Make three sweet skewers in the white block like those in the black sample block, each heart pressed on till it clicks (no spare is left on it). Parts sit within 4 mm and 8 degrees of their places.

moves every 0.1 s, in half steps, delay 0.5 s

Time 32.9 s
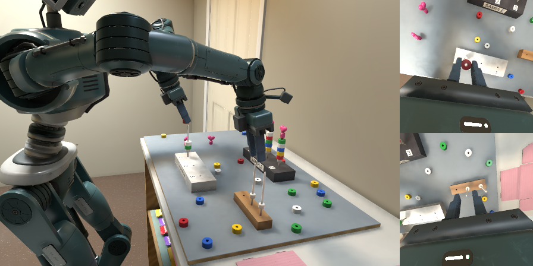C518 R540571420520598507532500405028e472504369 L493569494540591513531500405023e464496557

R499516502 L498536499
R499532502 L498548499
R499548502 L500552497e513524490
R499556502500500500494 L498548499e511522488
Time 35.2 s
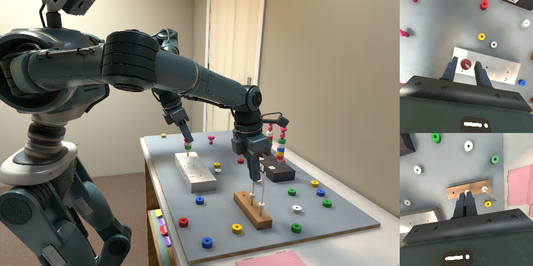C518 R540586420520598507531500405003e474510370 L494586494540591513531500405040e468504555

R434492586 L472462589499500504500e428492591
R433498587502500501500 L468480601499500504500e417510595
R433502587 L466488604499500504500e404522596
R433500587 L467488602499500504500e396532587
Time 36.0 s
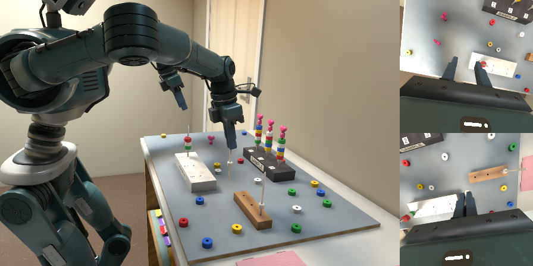C518 R521572443520598507531500405003e475499377 L486561518537592512531500405040e441496584

R451506563 L467490575
R467508541 L478494551
R486506519 L491496526502500501500
R496502505 L498498509
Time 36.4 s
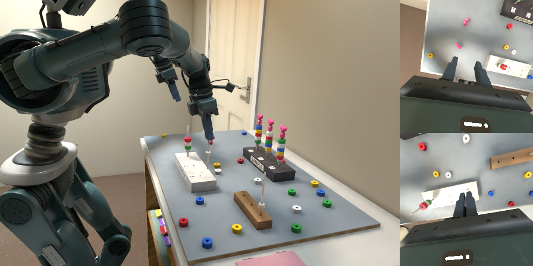C518 R506572462520598507531500405003e479496390 L478558540534593511531500405040e415508599

hold
hold
hold
R506504502
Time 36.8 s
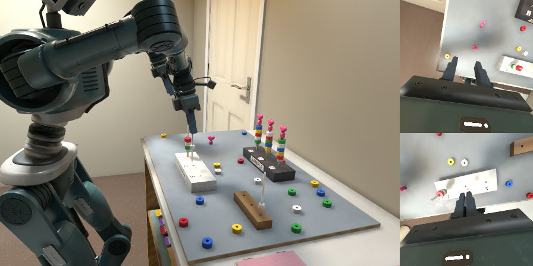C518 R496574474520598507531500405003e481495400 L471556555533594510531499405040e400517601

R512506504e501500508
R512510504
R509512504
R505512504
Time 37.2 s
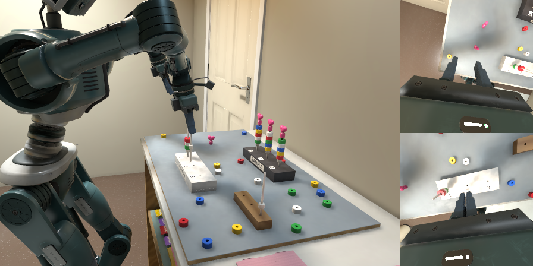C518 R496574474520598507531500405003e481495400 L471556555533594511531500405040e400517601

R502510501
R500512500
R500514500
R500512500
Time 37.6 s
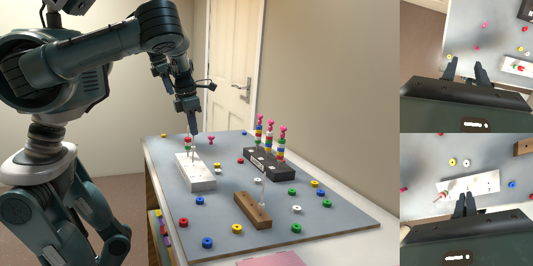C518 R499576475520598507531500405003e482496401 L471556555533594511531500405040e401517601

R500510500
R500506500
hold
hold
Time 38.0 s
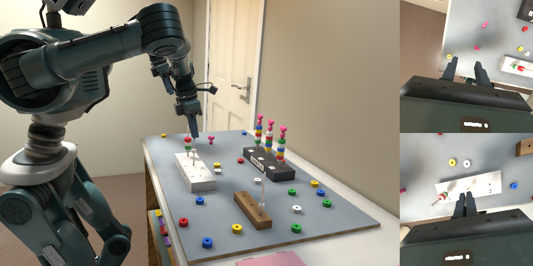C518 R499578475520598507531500405003e482498402 L471556555533594511531500405040e401517601

R500512500
R500524500
R500522500
R498514499500500500524
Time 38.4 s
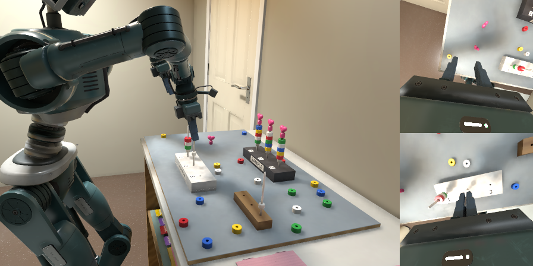C518 R499580475520598507531500405003e482499402 L471556555533594511531500405040e401517601

hold
R500502500
hold
hold
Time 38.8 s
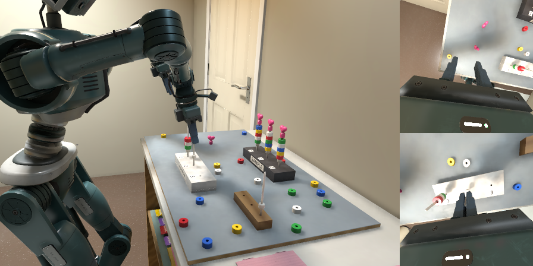C518 R499583475520598507531500405003e483501403 L471556555532594511531500405040e401517601

hold
hold
hold
L501498498
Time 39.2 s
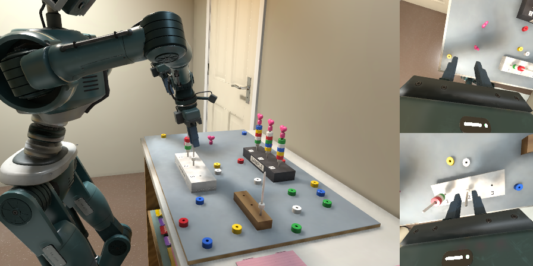C518 R499584475520598507531500405027e483501403 L471556555533594511531500405040e401517601

L506490492
R500496500 L513484482
R501478498 L531502461
R502456497 L547526440e585446479
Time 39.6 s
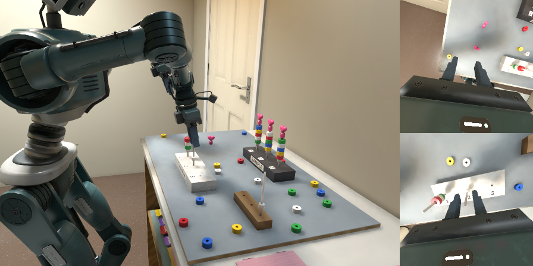C518 R499584475520598507531500405027e483501403 L471556555533594511531500405040e401517601

R510436487 L554544428500500503500e603444469
R517424473 L554552428e607460460
R535438446 L554554428499500502500e604470450
R551462421 L556554427498500503500
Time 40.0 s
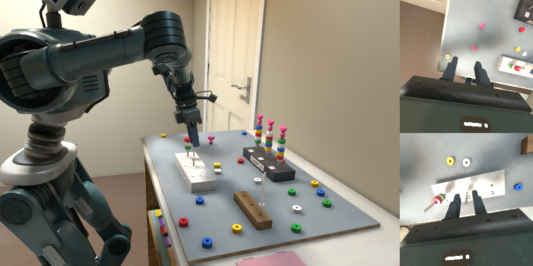C518 R499583475520598507532500405027e483501403 L474554552533594511531500405040e404515601

R559484410 L556554427
R562496406 L555556426499500502500
R559502407e480512440 L554556428499500502500
R559504407 L555554429498500503500
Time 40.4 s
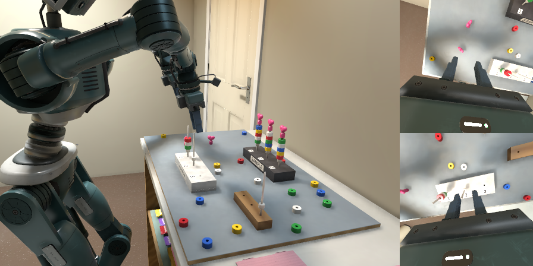C518 R503568469520598507532500405027e479494394 L487566535531595511531501405040e431502592

R561506408 L555554429
R559508407 L555556429
R561506408 L554556430499502502500
R561504408 L552558434
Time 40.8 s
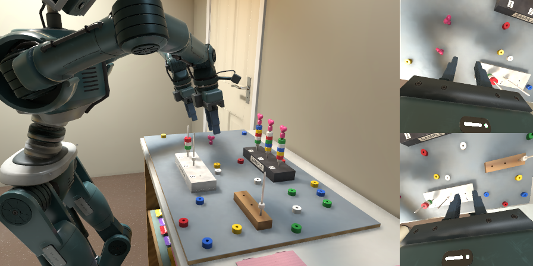C518 R515566451520598507532501405027e476496381 L498576521528595510532501405040e447502581

R559506410 L546564442499500502500e537542430
R554510413 L538566451e529542434
R540520435 L527558467
R523526462 L513544485498500499500
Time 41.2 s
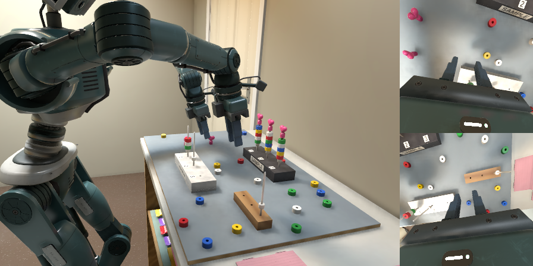C518 R530567428520598507532501405027e471501368 L511590503526596509531501405040e466511561

R511516486498502499500 L505524496
R502504497
hold
hold
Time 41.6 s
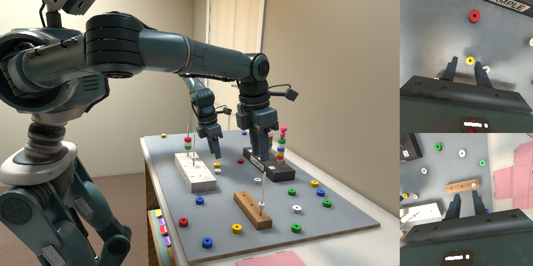C518 R542570411519598508532501405027e470506365 L520604492524597509531501405040e473520547

L500506500
L501512498
L501514498
L500512500
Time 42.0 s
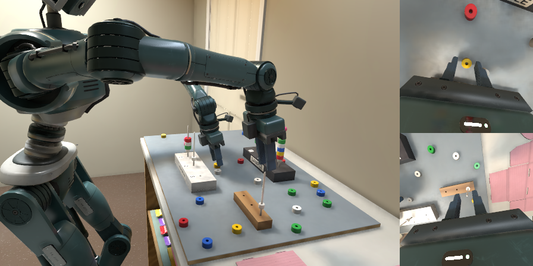C518 R544572409520598507531500405027e470507365 L520607492525597508531500405040e473522546

L500508500
hold
hold
L500500500500500500480
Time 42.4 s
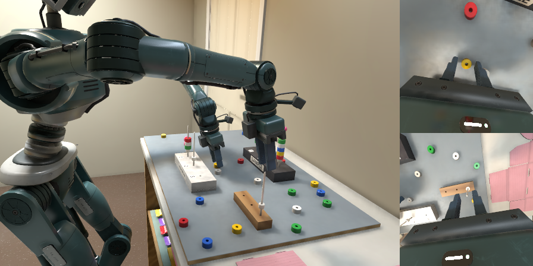C518 R544572409520598507531500405027e470507365 L521609492525596508531500405040e473523545

hold
hold
hold
hold
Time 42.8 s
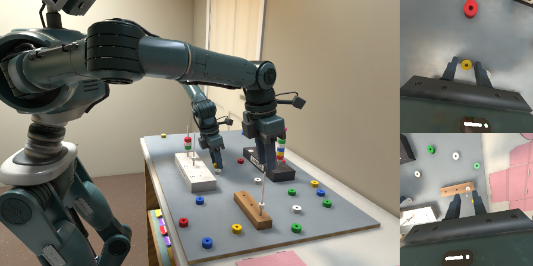C518 R544572409520598507531500405027e470507365 L521610492525596508531500405040e473524545

hold
L500482500500500500496
L498460499
R500500500 L494434495
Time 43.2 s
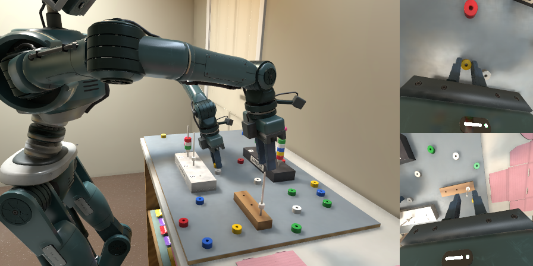C518 R544572409520598507531500405027e470507365 L521610492525596508531500405023e473524545

L489414492
L480406487
L471408479e492444504
L461414471e492444497
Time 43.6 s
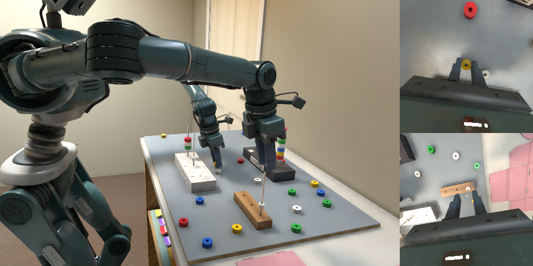C518 R544572409520598507531500405027e470507365 L520606492525596508531500405023e473522546

L455420467e494450488
L446428462e493454485
L439438458
L438452456
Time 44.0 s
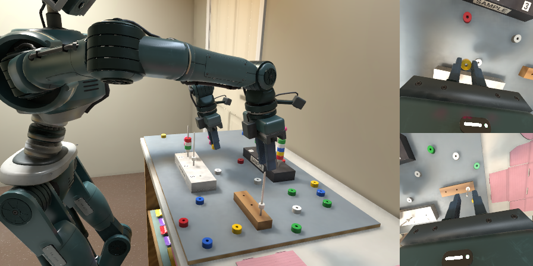C518 R544572409520598507531500405027e470507365 L516586489525596508531500405023e471510548

L441468459
L460494470
L481514486
L494516495
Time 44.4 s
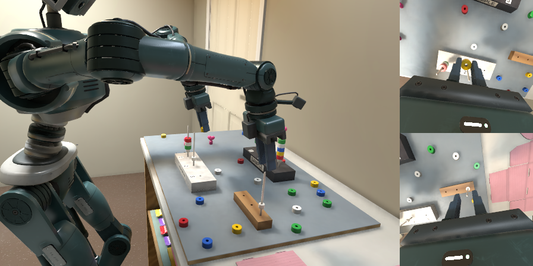C518 R544572409520598507531500405027e470507365 L504570480525596508531500405023e470500546

L498506499
hold
hold
L512504504
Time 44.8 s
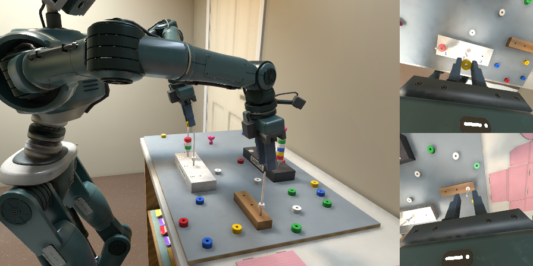C518 R543572409520598507531500405027e470507365 L495567474525596508531500405023e470497541

L523508509
L523510509
L515510506
L508510503
L503510500
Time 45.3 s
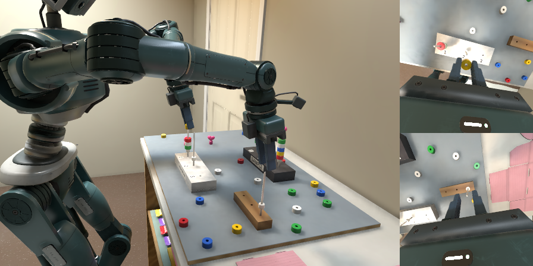C518 R544572409520598507531500405027e470507365 L495568473525596508531500405023e471498541

L500514500
L500522500
L500536500
R500502500 L500548500
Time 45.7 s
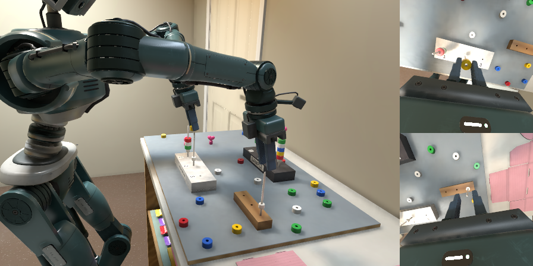C518 R544572409520598507531500405027e470507365 L499570475525597508531500405023e471500542

R500516500 L500560500
R500532500 L497568500
R500548500e506512505 L498558499e507526488
R500554500500498500494 L500544500
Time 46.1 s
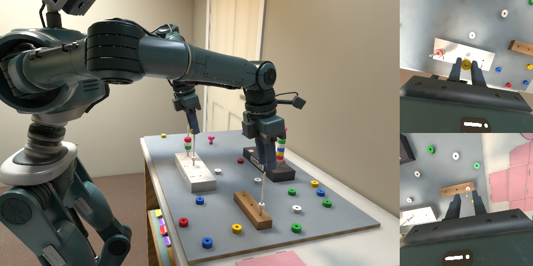C518 R544572409520598507531500405027e470507365 L499575475525596508531500405023e472503541

R498548499 L500528500
R500534500500500500500 L500516500
R500518500
hold
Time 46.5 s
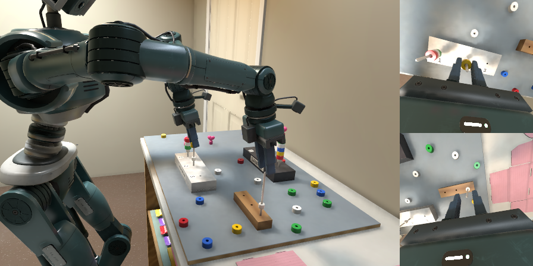C518 R544577409520598507531500405027e471509365 L499588475525597508531500405023e474509539

hold
R499500502500500500478 L500500500500500500517
hold
R500500500
